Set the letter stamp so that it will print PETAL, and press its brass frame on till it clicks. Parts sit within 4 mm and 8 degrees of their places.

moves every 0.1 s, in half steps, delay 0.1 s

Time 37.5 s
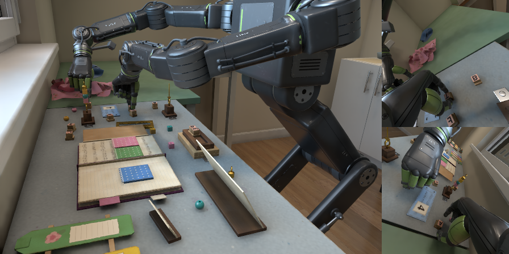C521 R410576501500600500517500401022t515521624i515573626m506543574r490540566l478539560e469507552 L448580493499600500550500413007t515470624i515439626m506457574r490460566l478461560e500530408

Lt500499500
Lt501496499i501505498m500500499r500500499l501500499
Lt501491497i501510496m500500497r500500497l501500497
Lt502486496i502513495
L502490499i502512496m500500497r500500497
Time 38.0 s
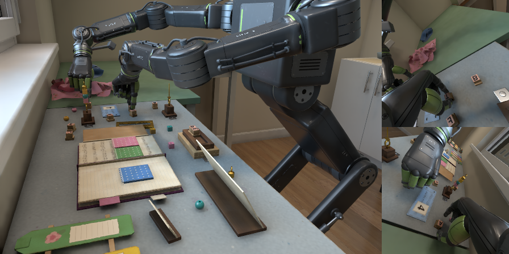C521 R410576501500600500517500401022t515521624i515573626m506543574r490540566l478539560e469507552 L448580493499600500550500413004t515469624i516442625m506457573r490460565l479461558e500530408

L503480497t501486496i502512496m500500497r500500497l501500497
L508464493498508501500m500500497
L515452482497516499500t501487496m500500497r500500497e491462484
L531446465497530499500m500500497r500500497l500500498e491456465
L543448444496544499500e497456446
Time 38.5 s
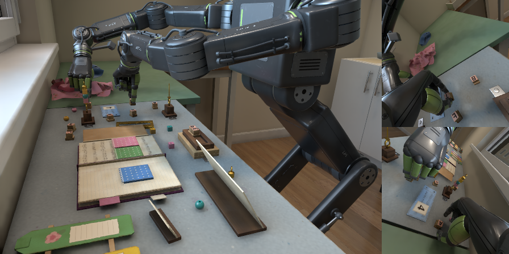C521 R410576501500600500517500401022t515521624i515573626m506543574r490540566l478539560e469507552 L450572491500600499542499409004t515468624i516442625m506456568r490460561l479461555e499525405

L557456429495552497500m500500497r500499497l500500498e503462438
L567466420495556497500e511482436
L572478416493558498500m500500497l500499498e517496436
L572484416493558498500
L573490413493558498500m500499498r499499499
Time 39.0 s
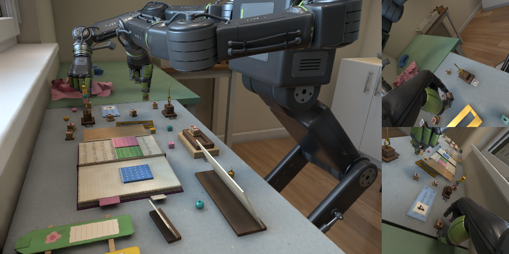C521 R410576501500600500517500401022t515521624i515573626m506543574r490540566l478539560e469507552 L466563470498600493493493400004t515468624i516442625m507456564r490459557l479460552e501518387

L573494413494558500500
L572498411494558500500l500499499
L570502412494558500500r500498499e529498447
L570506412494558502500
L573508413494558502500
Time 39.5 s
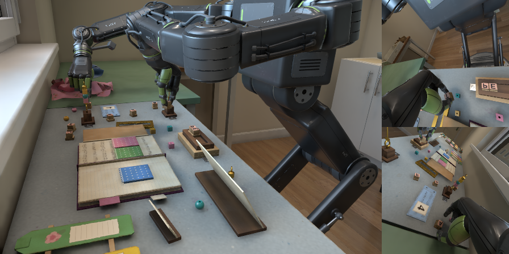C521 R410576501500600500517500401022t515521624i515573626m506543574r490540566l478539560e469507552 L485562446491599490442487419004t515468624i516442625m507455563r490458556l478459551e508518371

L573512413494558502500
L571514414497556503500
L561516428497548503500e538498456
L547516443497538503500
L531514460498524501500
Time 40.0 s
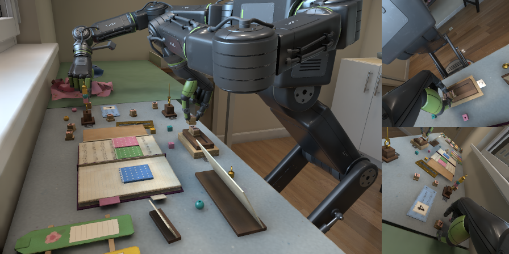C521 R411576501500600500517500401022t515521624i515573626m506543574r490540566l478539560e469507552 L502566425483598493412482457004t515468624i516442625m507455563r490457556l478459551e519519357

L523514474499514498500
L514510485
L506506494
L504502499498500501500
L502500499
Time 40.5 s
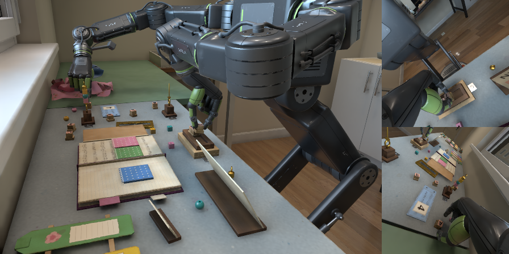C521 R410576501500600500517500401022t515521624i515573626m506543574r490540566l478539560e469507552 L506569420483598494408482465004t515468624i516442625m507455563r490457556l478459551e524520353

hold
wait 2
L503500501
L502502506
L501504508501500502500
L500506506
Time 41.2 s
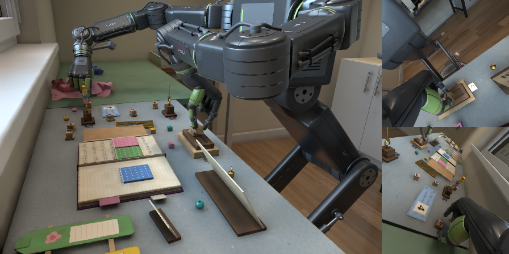C521 R411576501500600500517500401022t515521624i515573626m506543574r490540566l478539560e469507552 L506569421482598494408481466004t515468624i516442625m507455563r490457556l478459551e523520353

L501508504
L501508504
L501508502
L502510499
L504508501
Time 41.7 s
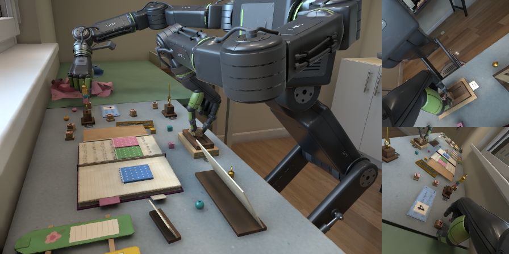C521 R410576501500600500517500401022t515521624i515573626m506543574r490540566l478539560e469507552 L505572422482598494408481466004t515468624i516442625m507455563r490457556l478459551e522522354

Lt503487496l500499500
L504500501503500495500
L503500501505500488500
L496502501506500481500
L492502501509500476500
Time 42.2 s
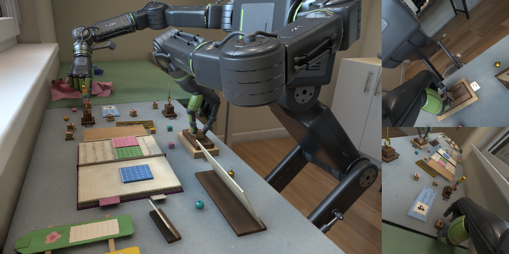C521 R411576501500600500517500401022t515521624i515573626m506543574r490540566l478539560e469507552 L506573423488599496407487465004t516468624i516442625m507455563r490457556l478458551e522523355

L492502502508500479500
L495502504505500488500
L499504503503500495500
L500506500
L502506499
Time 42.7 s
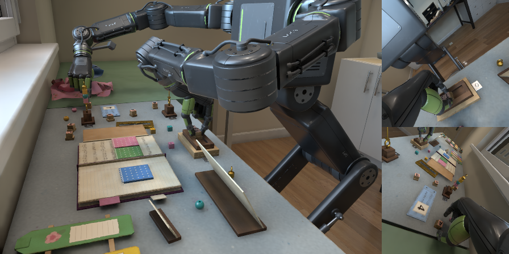C521 R411576501500600500517500401022t515521624i515573626m506543574r490540566l478539560e469507552 L504575424502600501406502465004t517467624i516442625m507455563r490457556l478458551e521526357

Lt500488496
L502498499
hold
hold
hold
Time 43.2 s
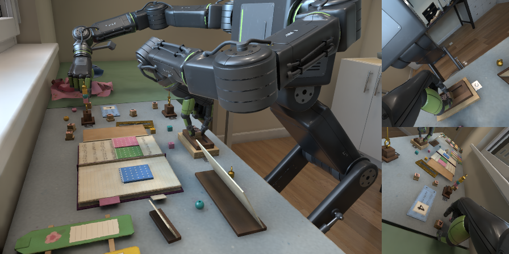C521 R410576501500600500517500401022t515521624i515573626m506543574r490540566l478539560e469507552 L504575424501600501406502465004t516467624i516442625m507455563r490457556l478458551e521527357

hold
hold
R503506497t500505500i500494500 Lt500492498i501508497
R502516493 L502498499t500498500i500502500
R502518493i500494500 Lt500502500i500498500
R501514497t500504500i500494499 Lt500503500i500496500
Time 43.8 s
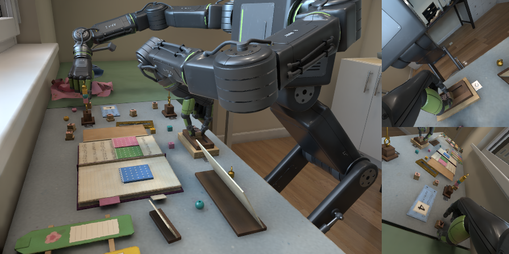C521 R411578500500600500517500401017t515524624i515569626m506543574r490540566l478539560e469508551 L504575424501600501406502465005t516468624i516441625m507455563r490457556l478458551e521527357

R502508499t500503500i500494500 L502498499t500506500i500492500m500500501r500501501l500500501
R504504499t500503500i500494500 L502496499t499506500i499492500m500502504r500502503l501502504
Rt500504500 L502490499t499503500i499495500m500501507r500501503l500501503
Rt500504500i501494500 L503480497m500500505r500502506l500501504
Rt500504500i501494500 L504470486m500500503r500500504
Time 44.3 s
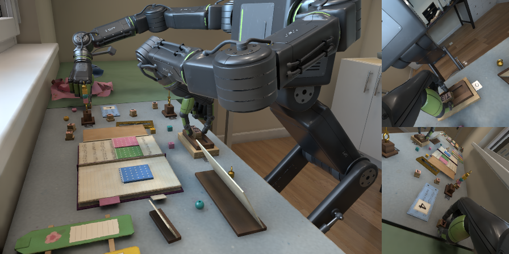C521 R411581500500600500517500401009t515529624i516561626m506544574r490540566l478539560e468510551 L504574424501600501406502465015t515475624i515432626m507457567r490458558l478460553e520526357

Rt500504500i501494500 L503460470m500500502r500501503l501502504
Rt500503499i500496498 L504458442m500500502r500500502
Rt501508498i501492497m500500498r500501498l501501498 L506458420m500500502r500500502l501501503e542464455
Rt501514496i502487495m500500497r500500497 L509460405m500500502r500500502e551446450
Rl501501497 L508458394498502501500m500500502r500500502e557436450
